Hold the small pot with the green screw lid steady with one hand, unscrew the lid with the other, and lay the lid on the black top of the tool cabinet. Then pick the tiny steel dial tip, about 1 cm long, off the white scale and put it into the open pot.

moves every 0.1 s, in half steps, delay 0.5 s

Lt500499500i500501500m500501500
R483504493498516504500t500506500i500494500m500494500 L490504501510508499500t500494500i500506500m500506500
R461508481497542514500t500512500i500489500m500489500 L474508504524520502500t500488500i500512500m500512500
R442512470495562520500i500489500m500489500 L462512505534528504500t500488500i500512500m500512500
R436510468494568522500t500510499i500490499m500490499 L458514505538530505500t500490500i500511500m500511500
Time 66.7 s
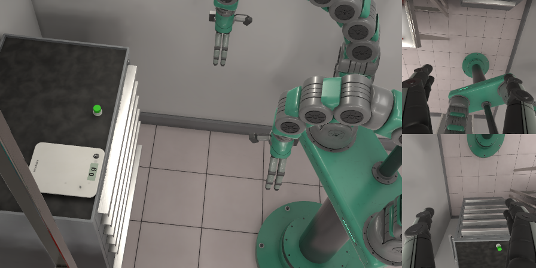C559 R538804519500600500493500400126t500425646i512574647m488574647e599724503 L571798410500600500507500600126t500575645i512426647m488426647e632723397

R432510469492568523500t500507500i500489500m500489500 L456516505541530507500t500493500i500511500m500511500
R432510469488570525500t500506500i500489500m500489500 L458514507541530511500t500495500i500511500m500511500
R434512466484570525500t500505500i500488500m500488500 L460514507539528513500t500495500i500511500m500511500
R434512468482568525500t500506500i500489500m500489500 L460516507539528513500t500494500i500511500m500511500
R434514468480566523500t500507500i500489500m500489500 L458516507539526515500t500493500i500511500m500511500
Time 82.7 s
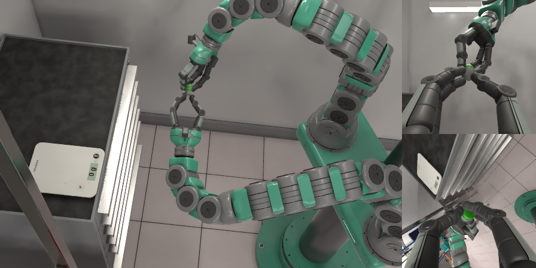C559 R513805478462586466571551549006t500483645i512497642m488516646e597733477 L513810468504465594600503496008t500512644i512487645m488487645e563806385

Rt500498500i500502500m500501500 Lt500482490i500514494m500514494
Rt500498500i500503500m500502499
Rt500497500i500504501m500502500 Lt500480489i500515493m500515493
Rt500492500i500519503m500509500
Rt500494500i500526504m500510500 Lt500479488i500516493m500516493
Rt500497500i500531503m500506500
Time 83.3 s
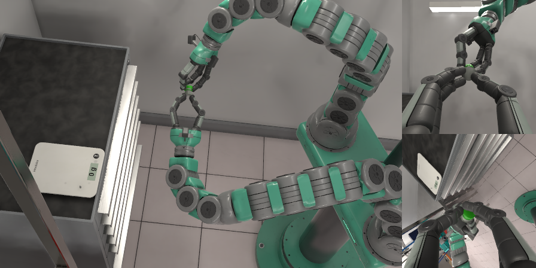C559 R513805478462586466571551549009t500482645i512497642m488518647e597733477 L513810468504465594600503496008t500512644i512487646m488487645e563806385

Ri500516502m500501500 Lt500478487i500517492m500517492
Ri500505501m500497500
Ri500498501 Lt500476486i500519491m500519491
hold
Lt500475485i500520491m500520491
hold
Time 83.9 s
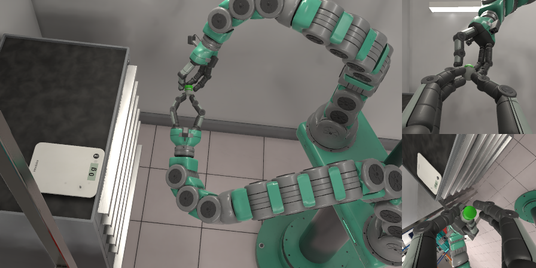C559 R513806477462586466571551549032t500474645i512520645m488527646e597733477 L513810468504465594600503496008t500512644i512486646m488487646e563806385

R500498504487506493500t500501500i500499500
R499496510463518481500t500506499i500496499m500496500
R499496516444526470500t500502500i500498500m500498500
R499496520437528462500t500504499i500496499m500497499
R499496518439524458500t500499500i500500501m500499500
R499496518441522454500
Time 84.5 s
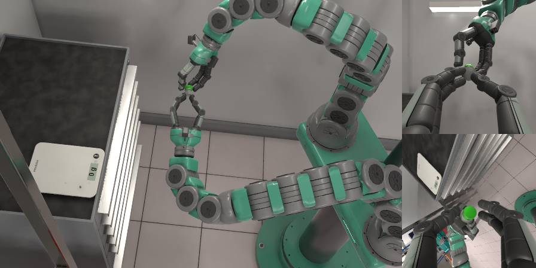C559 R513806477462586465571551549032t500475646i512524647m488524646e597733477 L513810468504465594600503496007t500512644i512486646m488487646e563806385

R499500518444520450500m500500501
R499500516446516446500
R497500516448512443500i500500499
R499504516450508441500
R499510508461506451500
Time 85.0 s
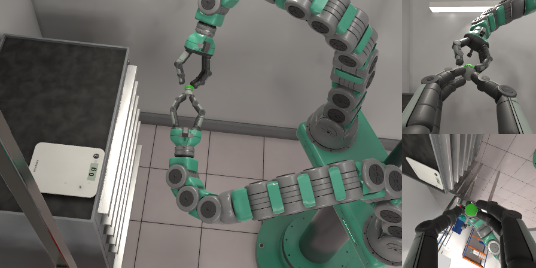C559 R513804481475570434591540508026t500478645i512521647m488522646e588734501 L513810468504465594600503497007t500512644i512486646m488487646e563806385

R497514490476502470500
R499510482489500489500
R499506488496500496500
R500502496
hold
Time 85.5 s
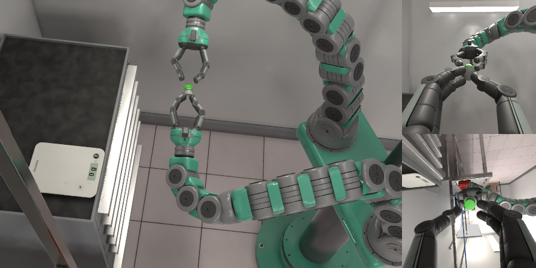C559 R514803484493542409599490488027t500477645i512522646m488522647e574746527 L513810468504465594600503497007t500512644i512486646m488487646e563806385

hold
hold
hold
hold
hold
hold
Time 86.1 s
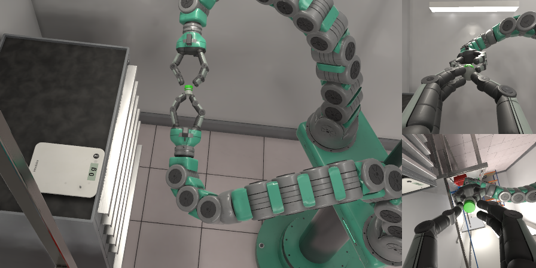C559 R513805482496535406597480488027t500477645i512522646m488522647e569751531 L513810468504465594600503496007t500512644i512486646m488487646e563806385

R500502498
R500502494t500505499i500496500m500495499
R500502494t500501501i500499501m500498500
R500502494t500504499i500497499m500496499
Rt500511496i500491497m500490497
Rt500500501i500499500m500501500
Rt500497501m500503501
hold
Rt500501501i500499501m500499501
Rt500504500i500496500m500496500
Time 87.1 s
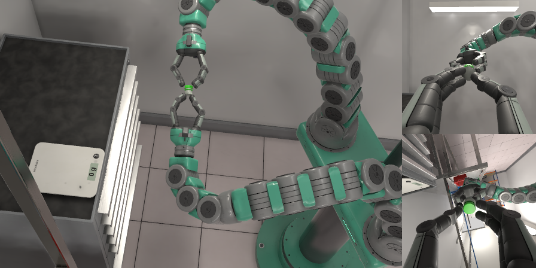C559 R513806480496535406597480488021t500480645i512520646m488518646e569751530 L513810468504465594600503496007t500512644i512486646m488487646e563806385

Ri500495500m500495500
Rt500505500i500495500m500495500
Rt500499500i500495500m500495500
Rt500499500i500495500m500499500
Rt500503499i500498499m500498499
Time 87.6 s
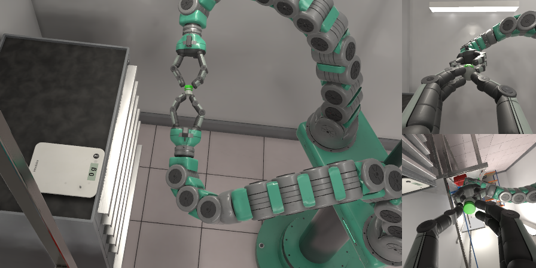C559 R513806480496535406597480488020t500481645i512518647m488518647e569751530 L513810468504465594600503496007t500512644i512486646m488487646e563806385

Rt500507498i500497498m500496498
Ri500497498
Ri500496498m500496498
Rt500505498m500496499
hold
hold
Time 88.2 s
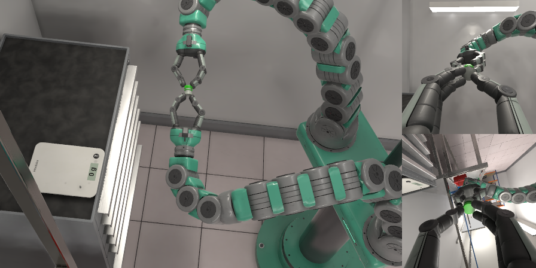C559 R513806480496535406597480488013t500483646i512513647m488514647e569751530 L513810468504465594600503496007t500512644i512486646m488487646e563806385

Rt500505498i500495498m500495498
Ri500494498m500494498
Rt500506498m500493498
Rt500507497i500493497m500493497
Rt500508497m500492497
Rt500509496i500492497
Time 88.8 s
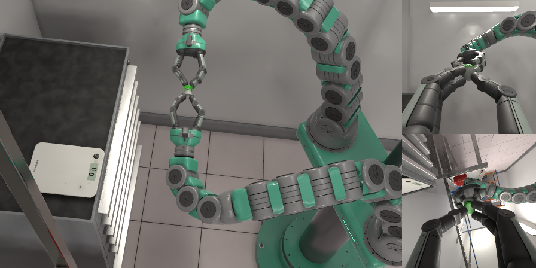C559 R513806480496535406597480488005t500489644i512511646m488512646e569751530 L513810468504465594600503497007t500512644i512486646m488487646e563806385

Ri500491497m500491497
Rt500510495i500491496m500490496
hold
Rt500512494i500489495m500489495
hold
Rt500513494i500488495m500488495
Rt500514493m500487494
Rt500515492i500487494
R499502492
R499506486t500517491i500486493m500485493
R501508480
R500510474t500518491i500485493m500484493
R500510472
R500510472500498500500t500520490i500484493m500483493
R500510474
Rt500521489i500483492m500482492
Rt500522488i500482492
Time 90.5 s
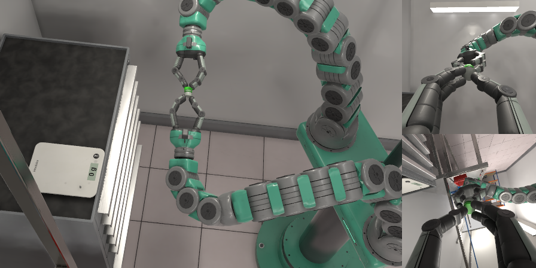C559 R513806479495535406597480488005t500489644i512511646m488512646e569751529 L513811466504465594600502497007t500512644i512487645m488488646e563806384

R501506480i500481491m500481491
R501506480500498502500t500523487m500480491
R501506480499494514500
R500508478500490528500t500525486i500480490m500479490
R500508478500486536500
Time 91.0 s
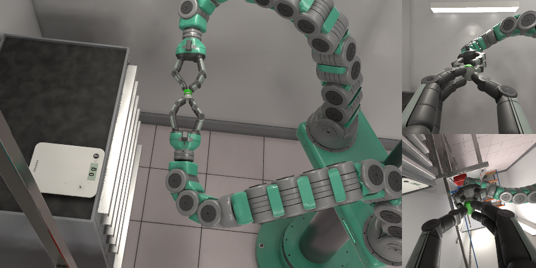C559 R513807477495535406597480488005t500489644i512511646m488512646e569752528 L513811465504465594600502497007t500513644i512487645m488488645e563807383

R502508476499486538500t500525485i500479489m500478489
R502508476499486538500
R500508476498486536500
R500508476500490524500
hold
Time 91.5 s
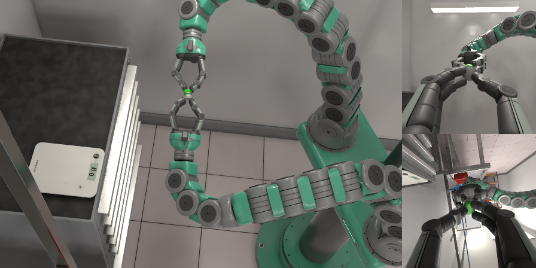C559 R513807477494534406599493491005t500489644i512511645m488512646e569752529 L513811465504465594600503497007t500513644i512487645m488489644e563807383

hold
hold
R500508478501492514500
R500508476500490526500
R500508476500488532500
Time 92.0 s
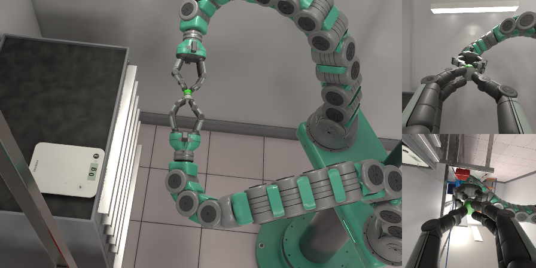C559 R513807477494531405598518499005t500489643i512511645m488512646e570753530 L513811465503465594600504498007t500513644i512488644m488489645e563807382

R502508474500488532500
R500508474500488530500
R500508474500488530500
hold
R500510474501494510500
hold
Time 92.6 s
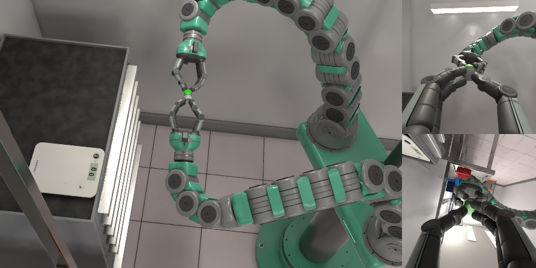C559 R513807477494530405595530503005t500489643i512511645m488512646e570753531 L513811465503465594600504498007t500513644i512488644m488489645e563807382

hold
R500508476501494516500
R500508476500488530500
R500508478501484538500
R500508478501484540500
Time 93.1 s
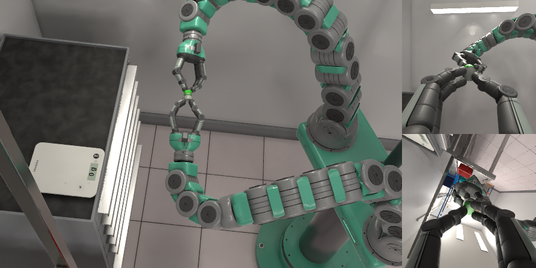C559 R513807476494529405588547509005t500489643i512510645m488512645e569754532 L513811464504465594600504498007t500513644i512488644m488489645e563807382

R500508478501484540500
R498508476500486536500 L504492528500502500500
R498508476500490524500
hold
hold
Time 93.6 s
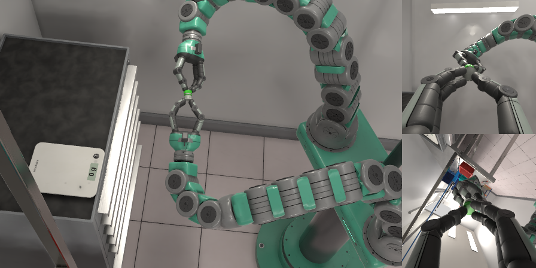C559 R513807476495528404581558513005t500489643i512510645m488512645e569754533 L513811464504465594600503497007t500513644i512488644m488489645e563807382

hold
R501506484500486532500t500523488i500482492m500481492 Lt500476487i500516494m500516493
R499504490498474564500t500521489i500484493m500483492 Lt500478489i500514495m500514494
R498502494498470582500t500519491i500485494m500484494 Lt500480490i500513496m500513495
R498500496498470584500t500518492i500486495m500485494 L506492522t500481491i500512496m500512495
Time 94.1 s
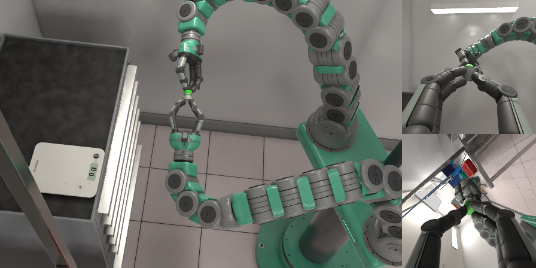C559 R513807477496527404560577519005t500489643i512510645m488512645e568756535 L513811465504465593600503497007t500513644i512488644m488489645e563807383

R498498498498468584500t500517492i500487495m500486494 Lt500482491i500511496m500511495
R498498500498468584500t500516493i500488495 Lt500483492m500511496
R496498498498470584500m500487495 Lt500484492i500510497m500510496
R496500496498470584500t500515493
R498500494498470584500 L503498508t500485493
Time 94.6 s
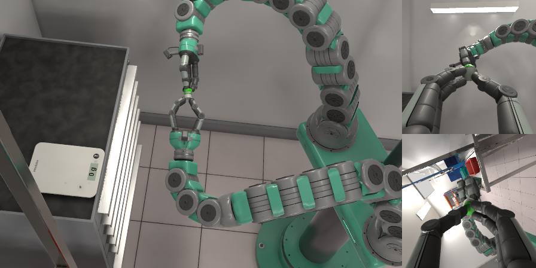C559 R512807478500526403527593525005t500489643i512510645m488512645e567758538 L513811466504465593600503497007t500513644i512488644m488489645e563807383

R499500492497472578500i500489495m500488495
R499500492498480552500 Lm500510496
hold
R499502492i500490496
hold
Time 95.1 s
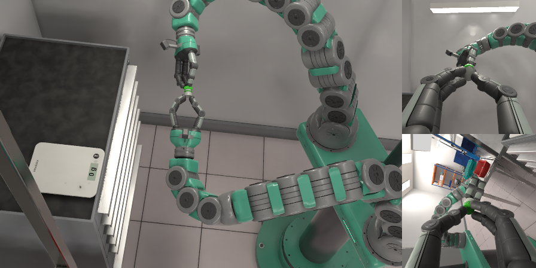C559 R512806480507527404451585520005t500488644i512510645m488511646e564760540 L513810467504465593600503497008t500512644i512486645m488488645e563806384

R499502492500498506500
R502500494500490534500
R502498494498480564500e503488490
R502498496498474580500
R502500496498474584500
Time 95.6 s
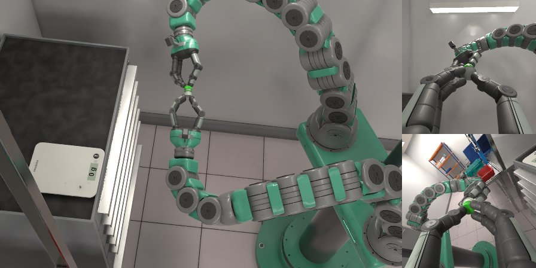C559 R512806480510528405422561510005t500488644i512509645m488511646e562761541 L513810467504465593600503497008t500512644i512486645m488488645e563806384

R502498496498474586500
R502498496498474584500
R502500496498472584500
R502500496498472584500
R504500496498474586500
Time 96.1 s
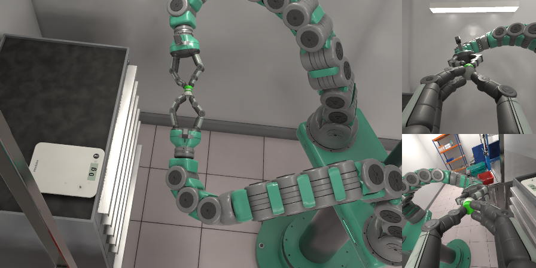C559 R512805480510532406403522498005t500488644i512509645m488511646e563760540 L513810467504465593600503497007t500512644i512486645m488488645e563806384

R504500496498476580500
R502500494500484552500
hold
R500502496500498504500
hold
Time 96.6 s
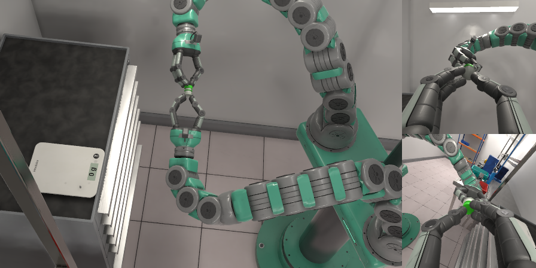C559 R513805480506536407416451476005t500488644i512509645m488511646e567759540 L513810467504465593600503497007t500511644i512485646m488488645e563806384

R502502496500498506500
R502500496500488536500
R502500496503476568500
R502500498502468586500
R502500498502466588500
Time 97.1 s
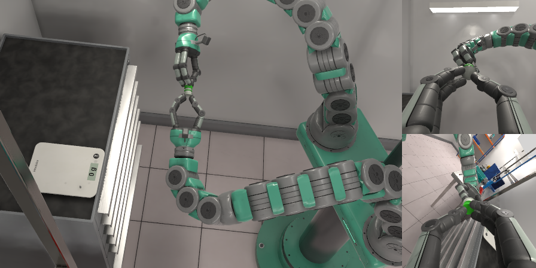C559 R513805480503537407437428469005t500488644i512509645m488511646e570759541 L513810467504465594600503497008t500511644i512485646m488488645e563806384

R502500500502468590500e518500505
R504500500502468590500
R504500500502468590500
R504500498502470584500
R502502498502480556500
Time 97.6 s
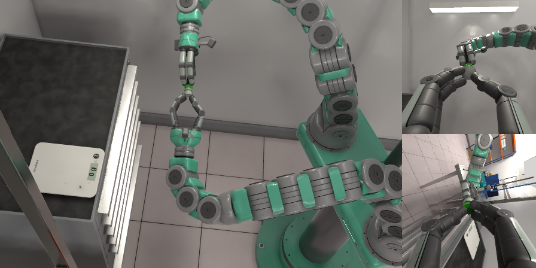C559 R513805480501539408482410461005t500488644i512509645m488511646e573759542 L513810467504465593600503497008t500511644i512485646m488488645e563806384

hold
hold
hold
R500500498499494516500
R500500500500488530500
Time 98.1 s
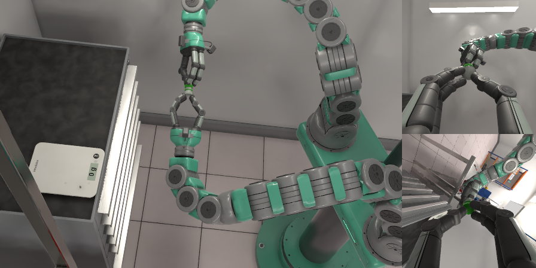C559 R514805481495540408557426465005t500488644i512509645m488511646e578761544 L513810468504465593600503497007t500511644i512485646m488488645e563806385

R502500502500486536500
R502500502502486536500
R502498504500490530500
R500498506500492522500
R501496508501496512500
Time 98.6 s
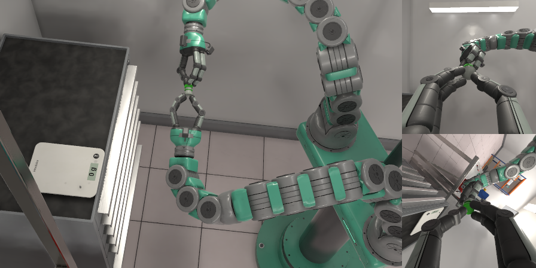C559 R514805481494539408566433467005t500488644i512509645m488511646e579762544 L513810468504465593600503497008t500511644i512485646m488488645e563806385

R500498506
R500498504
hold
hold
hold
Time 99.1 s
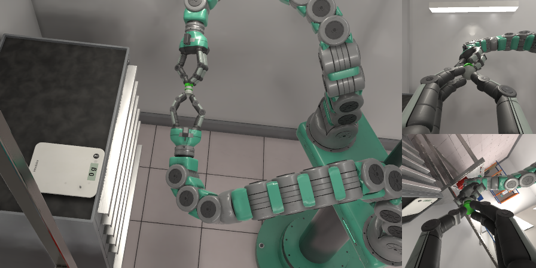C559 R514805482493538408583451473005t500488644i512509645m488511646e580764546 L513810468504465593600503496007t500511644i512485646m488488645e563806385

R490490531513510487500
R476486558526522476500
R444496560536532467500t500514493m500489495
R417514544538536465500
R400530529538542465500 Lt500487494i500511496m500509497
R397536521538546469500
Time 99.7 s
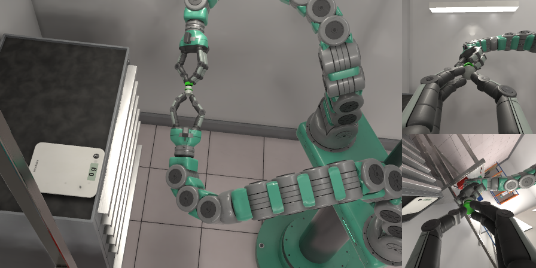C559 R514804483493539408584453473005t500488644i512509645m488511646e581764546 L513810468504465594600503496007t500511644i512485646m488488645e563806385

R397536517538548471500 Lm500509496
R393538515538552475500
R393538515537554479500
R393540515537556481500
R393540517537558485500
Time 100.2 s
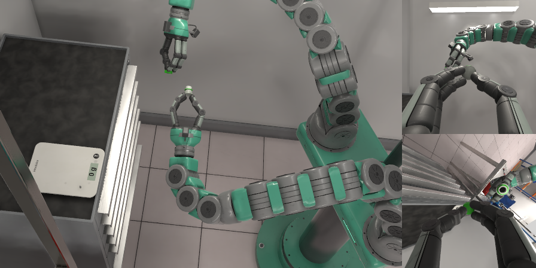C559 R496807496484568429555446436005t500488644i512509645m488511646e571753536 L513810468504465594600503497007t500511644i512485646m488488645e563806385

R395540515535558490500
R405540513532554496500
R413544512530552498500e430560443
R425560511524542500500
R439580510516530503500
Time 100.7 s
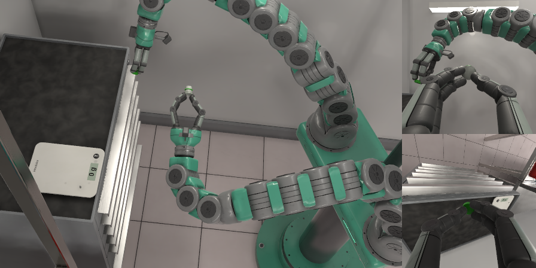C559 R469817501477590464508465407005t500488644i512509645m488511646e550754517 L513810468504465594600503497007t500511644i512485646m488488645e563806385

R456590505510516503500
R476588504504508502500
R492576503 L500500500
R498560500
R500536500
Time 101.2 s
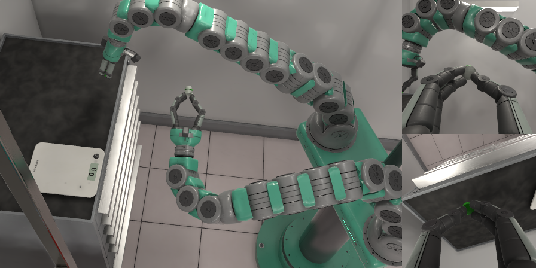C559 R447829505474596498467489406005t500488644i512509645m488511646e529769501 L513810468504465594600503497007t500511644i512485646m488488645e563806385

R502518500
hold
hold
hold
Rt500512494i500493496m500491496
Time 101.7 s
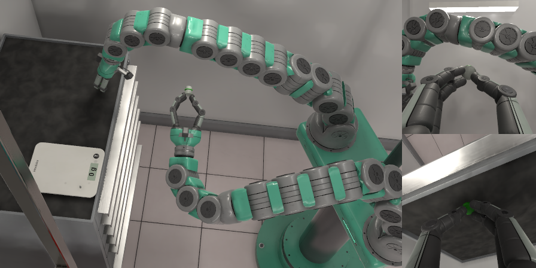C559 R443848506473596502462491408005t500488644i512509645m488511646e525778499 L513810468504465593600503496007t500511644i512485646m488488645e563806385

Rt500503498i500500499m500499499
Rt500493501i500509501m500508501
Rt500489501i500512501m500511501
Rt500488502i500512502m500511501
Rt500494501i500507501m500506501
Ri500502500m500502500
hold
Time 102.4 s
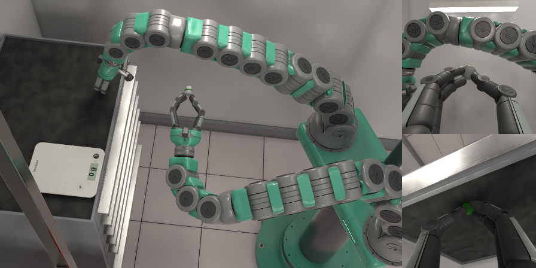C559 R443849506473596502462491408005t500488644i512510645m488511646e525778499 L513810468504465594600503496007t500511644i512485646m488488645e563806385

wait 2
R500472500490528503500t500496500i500504500m500504500
R500444500478558504500
R504426500470574504500t500497500m500503500
R510428499468576502500
R520428499468576502500
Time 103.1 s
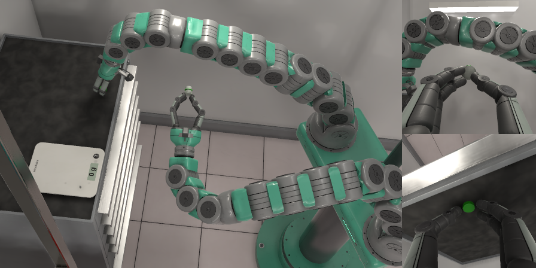C559 R443849506473596502462491408027t500477646i512521646m488522647e525778499 L513810468504465594600503496007t500511644i512485646m488488645e563806385

R530432496468574500500
R544438495468576498500
R552448494466576496500
R562456492466574496500
R566462491466574496500
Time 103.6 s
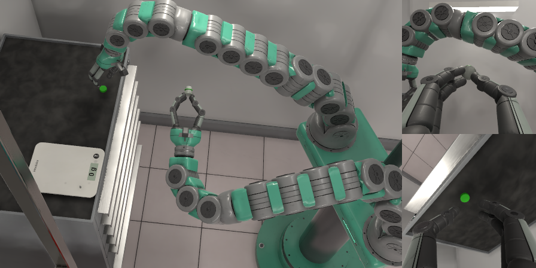C559 R444836506470595498426475438034t500474646i512525646m488525647e527773500 L513810468504465593600503496007t500511644i512485646m488488645e563806385

R568466491466574494500
R567470489463574492500
R568468491463574491500
R570466493461574491500
R568470493461574489500
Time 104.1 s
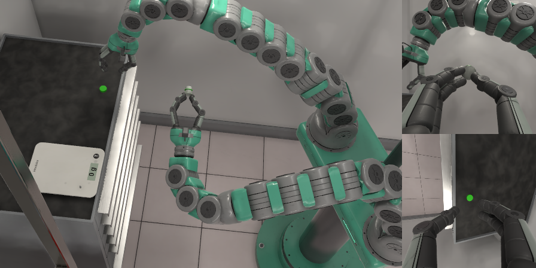C559 R455821505467594491406467506034t500474646i512525646m488525647e541758502 L513810468505465593600503496007t500511644i512485646m488488645e563806385

R568464491461574489500
R567468489461572487500
R570466491461570487500
R568470491459570485500
R568466491459570483500
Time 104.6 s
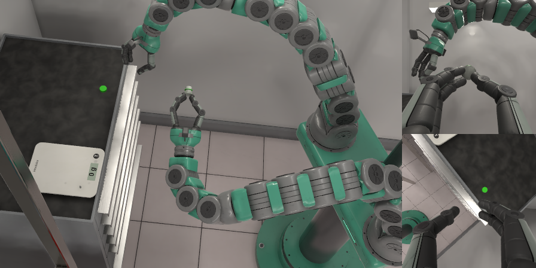C559 R472813502463592484431484570034t500474646i512525646m488525647e561744507 L513810468504465593600503496007t500511644i512485646m488488645e563806385

R568468491459570481500
R568466491459570481500
R569470489459568481500
R567470487458568479500
R567476477460564479500
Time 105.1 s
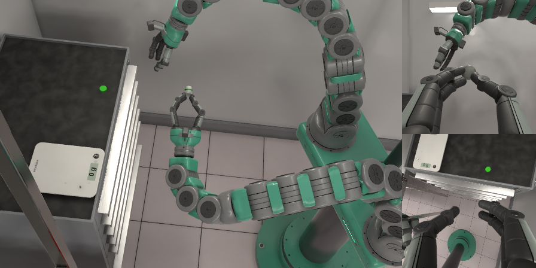C559 R490804499460589478487519597034t500474646i512525646m488525647e581734511 L513810468505465593600503496007t500511644i512485646m488488645e563806385

R562488466463556481500
R543504453477534488500
R520524446
R503528450
R496520464
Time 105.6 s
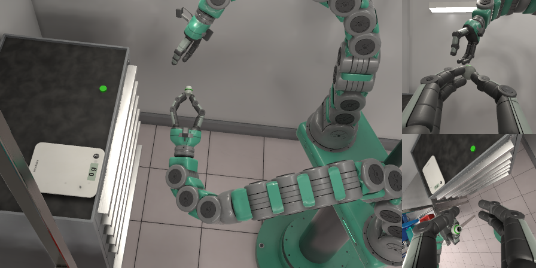C559 R507796496457585471548549573034t500474646i512525646m488525647e600727510 L513810468505465593600503496007t500511644i512485646m488488645e563806385

R497514480
hold
R500502498498500500500
R500500500
hold
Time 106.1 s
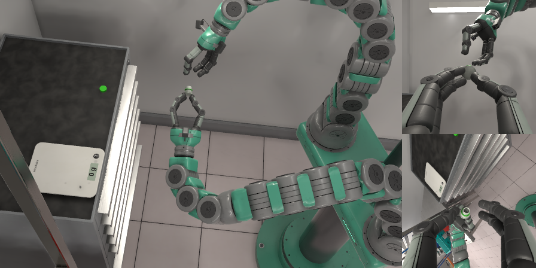C559 R516798485456584468569554548034t500474646i512525646m488525647e608726502 L513810468504465593600503496007t500511644i512485646m488488645e563806385

hold
hold
hold
hold
R493510492498500500500t500503500i500498500m500498500
